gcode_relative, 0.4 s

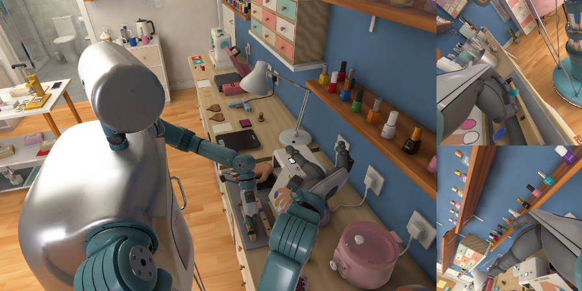R 471 -46 482, 10 98 14, 99 -9 -9, 96, tips 15 -12 123, 21 106 124, 4 106 125. L 359 136 31, 0 -2 -100, 0 100 -2, 3, tips 18 -33 106, 18 -58 107, 7 -44 67. Base. Camera 203 -489 863, 9 80 -59, 98 -18 -9

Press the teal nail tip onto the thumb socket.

T2 G91 G1 X-0.1 Y0.0 Z4.9 A0.0 B0.0 C0.0 S0.2
T2 M100 (thumb) 1.0 -1.3 -0.3
T2 M100 (index) 1.0 1.0 -0.3
T2 M100 (middle) 0.0 -1.0 -1.7
